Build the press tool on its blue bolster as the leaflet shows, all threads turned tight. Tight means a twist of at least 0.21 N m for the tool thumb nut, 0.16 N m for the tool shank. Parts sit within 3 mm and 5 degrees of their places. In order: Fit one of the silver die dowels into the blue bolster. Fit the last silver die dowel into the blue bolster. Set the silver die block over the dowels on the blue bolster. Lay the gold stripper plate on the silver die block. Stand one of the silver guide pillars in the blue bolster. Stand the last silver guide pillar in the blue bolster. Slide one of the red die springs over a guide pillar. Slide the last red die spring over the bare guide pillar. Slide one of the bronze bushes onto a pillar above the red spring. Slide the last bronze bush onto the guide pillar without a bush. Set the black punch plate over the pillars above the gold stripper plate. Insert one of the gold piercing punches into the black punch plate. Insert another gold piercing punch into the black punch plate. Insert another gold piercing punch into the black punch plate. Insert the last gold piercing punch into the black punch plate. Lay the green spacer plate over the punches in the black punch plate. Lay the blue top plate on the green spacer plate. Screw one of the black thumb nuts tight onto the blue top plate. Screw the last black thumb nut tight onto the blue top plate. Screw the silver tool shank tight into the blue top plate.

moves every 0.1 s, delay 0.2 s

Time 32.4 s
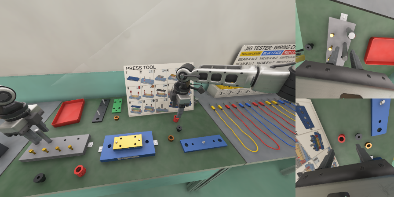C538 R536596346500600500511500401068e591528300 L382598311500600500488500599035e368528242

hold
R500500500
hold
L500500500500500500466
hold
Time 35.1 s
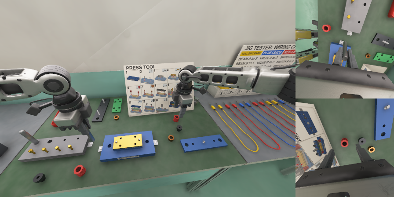C538 R538598347500600500512500401068e591528300 L446585307499600500488500599016e384519273

L511509500
L502505500
L500502500
hold
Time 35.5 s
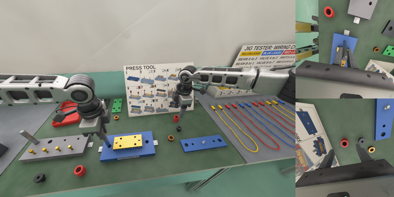C538 R538598347500600500512500401068e591529300 L453590306500600500488500599016e388520278

hold
hold
L500502500
L501505500
L501506500
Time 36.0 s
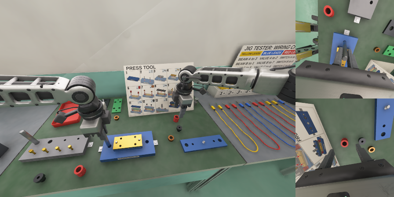C538 R538598347500600500512500401068e591529300 L453590306500600500488500599016e388521278

L501505500
L501508500
L500511500
L500512500
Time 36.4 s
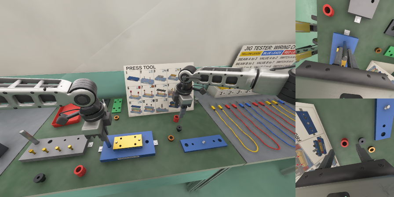C538 R538598347500600500512500401068e591529300 L454593306500600500488500599016e389522279

L500510500
L500506500
hold
hold
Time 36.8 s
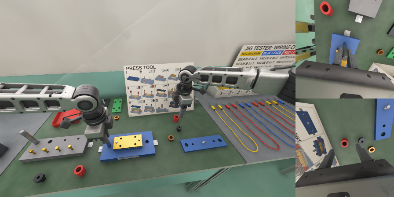C538 R538598347500600500512500401068e591529300 L453597306500600500488500599016e389524279

L500501500500500500519
hold
hold
hold
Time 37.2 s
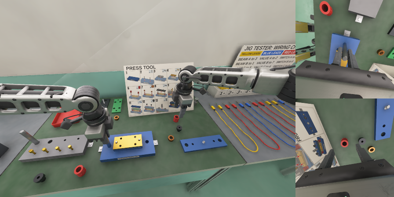C538 R538598347500600500512500401068e591529300 L453598306500600500488500599035e389525279

L500492500
L500480500
L499471500
L498469500
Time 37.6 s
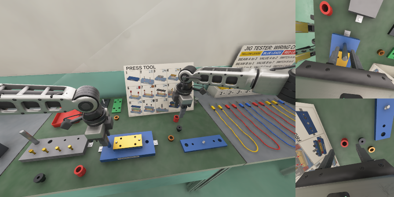C538 R538598347500600500512500401068e591529300 L453594306500600500488500599035e389523279

L487473501e490486487
L469480501e481491476
L454488502e472499465
L444494502e470506459
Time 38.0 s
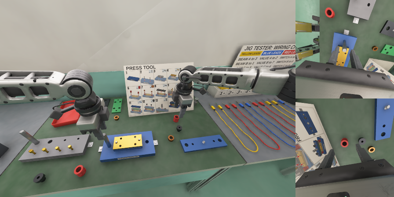C538 R538598347500600500512500401068e591529300 L447582306500600500488500599035e384518273

L440496503e473509458
L438497503e478507459
L438498502
L439498502
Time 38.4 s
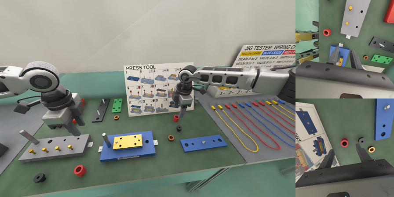C538 R538598347500600500512500401068e591529300 L426580307500600500488500599035e373521255

L439498503
L438498503
L439498503
L439499503
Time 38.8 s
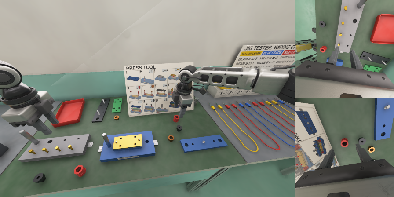C538 R538598347500600500512500401068e591529300 L399579308500600500488500599035e368524242

L444503502
L453507501
L467509502
L483510501
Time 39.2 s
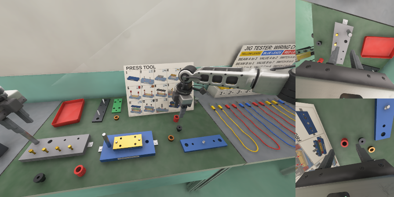C538 R538598347500600500512500401068e591529300 L373580309500600500488500599035e367527238

L494507501
hold
L500501500
hold
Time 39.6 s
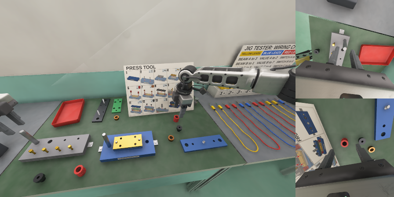C538 R538598347500600500512500401068e591529300 L368583310500600500488500599035e367527238

hold
hold
L502511501e501498502
L503522501
L502528501
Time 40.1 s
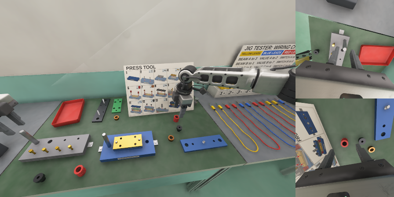C538 R538598347500600500512500401068e591529300 L368585310500600500488500599035e367527238

L501529500
L500522500
L500513500
L500505500
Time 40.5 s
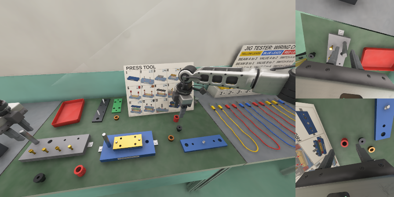C538 R538598347500600500512500401068e591529300 L369596310500600500488500599035e367528239

hold
hold
L500500500500500500466
hold
hold
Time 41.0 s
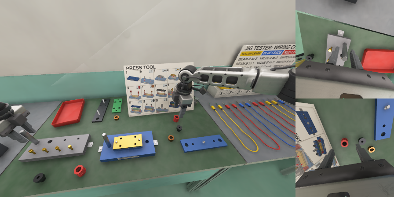C538 R538598347500600500512500401068e591529300 L369598310500600500488500599023e367529239

hold
L500498500
L500488500
L500474500
L501459500
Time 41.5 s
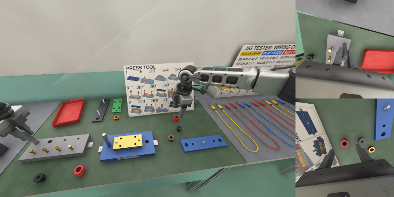C538 R538598347500600500512500401068e591529300 L369597310500600500488500599016e367528239

L503449500
L512444501
L524447501e502486505
L542462501
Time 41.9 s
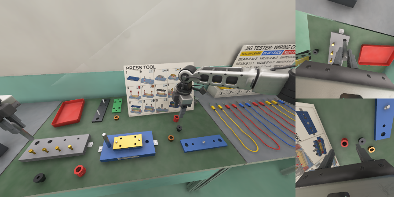C538 R538598347500600500512500401068e591529300 L371576310500600500488500599016e367526238

L556479501
L563492500
L565498501
L566501501e509488525
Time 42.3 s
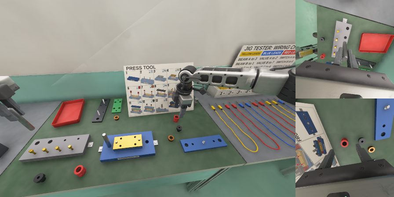C538 R538598347500600500512500401068e591529300 L389565310499600500488500599016e369521243

L567502501e512485529
L566501501
L566501501
L567502501
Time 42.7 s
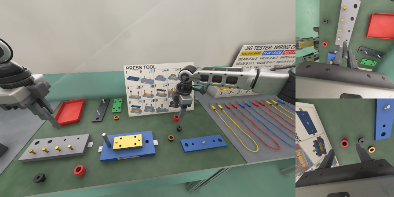C538 R538598347500600500512500401068e591529300 L420565310499600500488500599016e374516256

L567501501e530486541
L566501501e535485540
L566500501e540487539
L566501501e545490538
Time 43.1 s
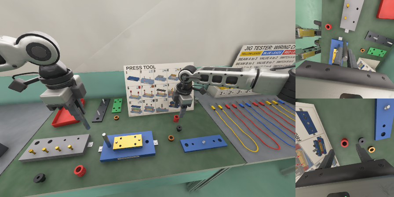C538 R538598347500600500512500401068e591529300 L448566311499600500488500599016e387510273

L567502501e549492535
L566503501e553494531
L564508501e554499527
L556522501e549508523
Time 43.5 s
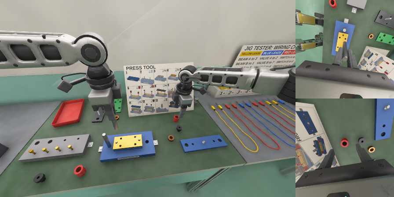C538 R538598347500600500512500401068e591529300 L476567311499600500488500599016e408506288

L545537501e541517519
L527545502e526521513
L512544502e512522508
L502532501e503516504
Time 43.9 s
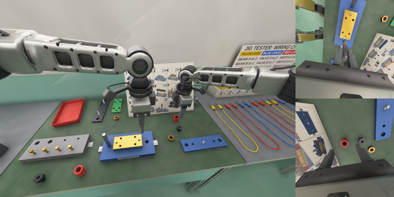C538 R538598347500600500512500401068e591529300 L494578311499600499488500599016e426512296

L500518500
L500507500
hold
hold
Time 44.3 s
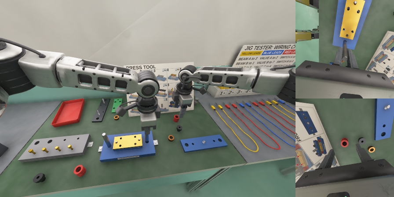C538 R538598347500600500512500401068e591529300 L496589311500600500488500599016e427517298

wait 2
L500504501
L500510502
L500513501
L500513500
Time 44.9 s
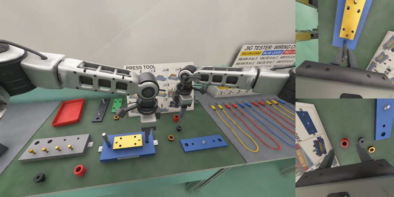C538 R538598347500600500512500401068e591529300 L496591311500600500488500599016e427518298

L500512500
L500510500
L500505501
hold
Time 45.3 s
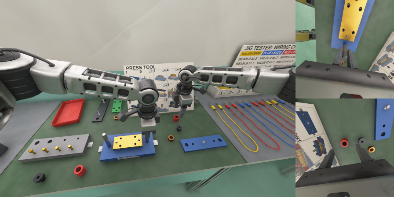C538 R538598347500600500512500401068e591529300 L496597311500600500488500599016e428521299

hold
R500512500500500500480 L500501500501500500533
R500523500 L500498500
R500530500 L500486500
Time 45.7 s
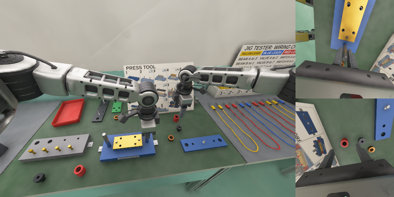C538 R538598347500600500512500401068e591529300 L496597311500600499488501599016e428521299

R501529501 L499472500
R501522500 L497467499e492479495
R500513500 L491469498
R500505500 L472476494
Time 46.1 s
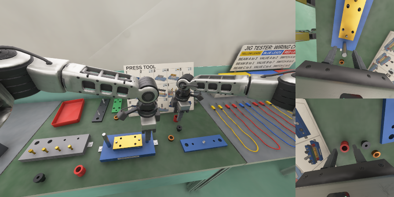C538 R538610347500600500511500401048e589535301 L495590311500600500488500599049e426516297

R500502500 L452484490
L440491488
L436494487e442498469
L435496487e442499462
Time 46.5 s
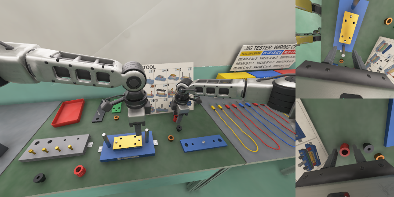C538 R538613347500600500512500401048e589535301 L481580308500600501488499599049e409512291

L435496486e445502456
L434497486e448507450
L434497487e453509445
L434497487
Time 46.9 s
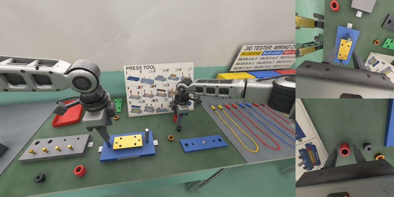C538 R538613347500600500512500401048e589535301 L454578303500600501488499599049e385513272

L434496486
L433497486
L434498487
L441502489
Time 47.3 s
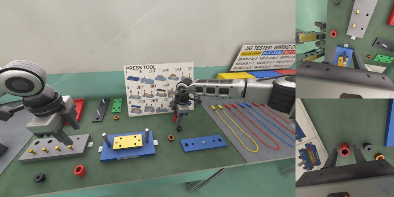C538 R538613347500600500512500401048e589535301 L422576296501600501488499599049e370520246

L451506490
L469510494
L485510497
L495507499
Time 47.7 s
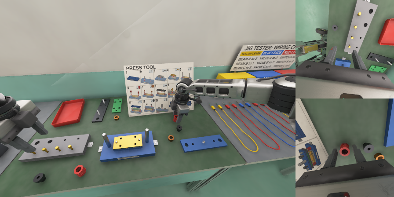C538 R538613347500600500512500401048e589535301 L403578292500600501488500599049e366527229

hold
hold
hold
R500500500500500500460
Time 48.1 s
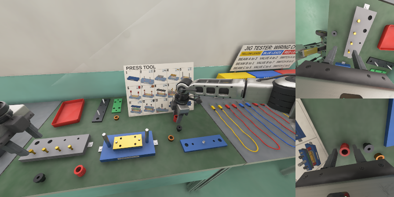C538 R538613347500600500512500401048e589535301 L401580292500600500488500599049e366528229

R500500500500500500460
R500500500500500500461
hold
R498493498
R494481495
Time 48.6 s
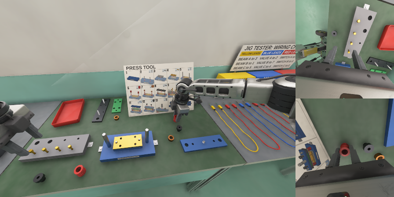C538 R538613347500600500512500401029e589535301 L401580292500600500488500599049e366528229

R485469488
R474462477
R465461470e494479503
R461462467e488479506
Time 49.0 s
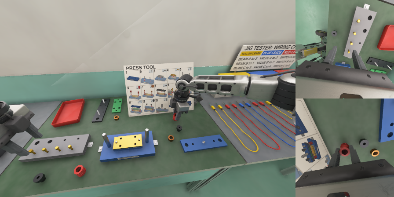C538 R533604343500600500511500401029e589530301 L401580292500600500488500599049e366528229

R460463466e482480508
R460463466e480480508
R461465466e476481508
R461465466
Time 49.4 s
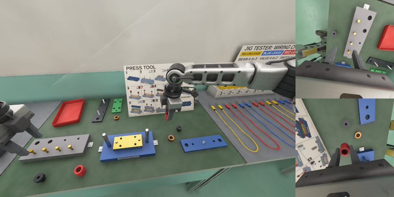C538 R515585328500600500512500401029e582522304 L401580292500600500488500599049e366528229

R463469468
R468477472
R477489480
R487500489
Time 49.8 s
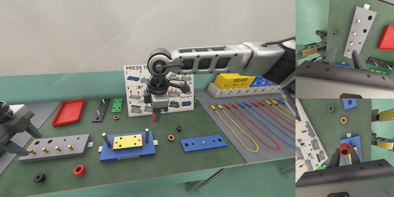C538 R499572314500600500511500401029e571514307 L401580292500600500488500599049e366528229

R494504496
hold
hold
hold
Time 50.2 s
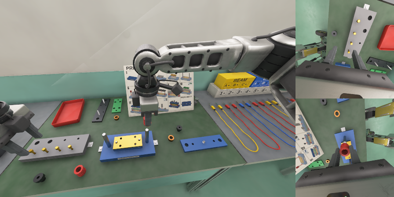C538 R496573311500600500511500401029e568514308 L401580292500600500488500599049e366528229

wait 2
R500511500
R499522500
R499524500
R499519500
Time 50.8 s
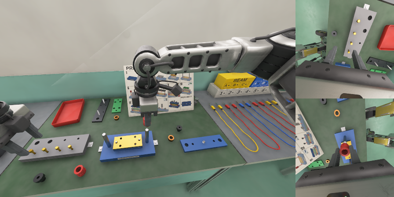C538 R496577311500600500511500401029e567516308 L401580292500600500488500599049e366528229

R500515499
R500514500
R500518500
R500525500
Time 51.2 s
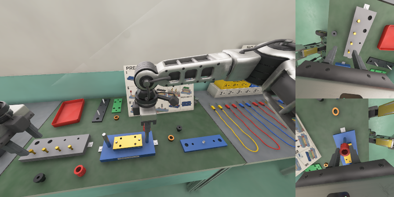C538 R495584311500600500512500401029e567520309 L401580292500600500488500599049e366528229

R500530500
R500532500e496514502
R500532500e496513501
R500529500 Le501500501
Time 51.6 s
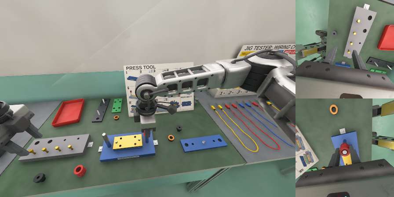C538 R495597311500600500511500401029e566526310 L401580292500600500488500599049e366528229

R500521500
R500512500
hold
R500501500
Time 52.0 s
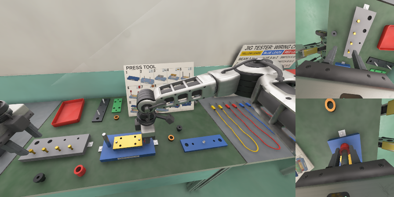C538 R495606311500600500511500401029e564530310 L401580292500600500488500599049e366528229

hold
hold
R500501500500499500517 L510506498
R500499500 L522514494
R500487500500500500500 L534522489
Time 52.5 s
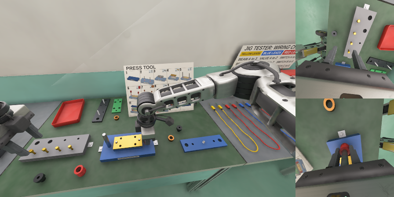C538 R496607311500600500512500401046e564530310 L404582291500600500488500599049e366528229

R500472500 L542527487
R500463500 L545530486
R500460500 L544531486e507496535
R502462501 L537529488
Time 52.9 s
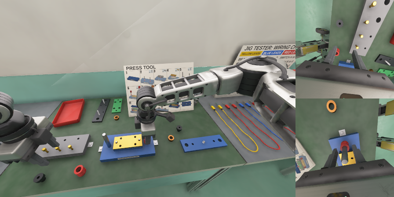C538 R495595311500600500512500401046e566525310 L421594286499600500488500599049e367527238

R507467503 L527526492
R523475509 L515520495
R540482515 L506512498
R552488519
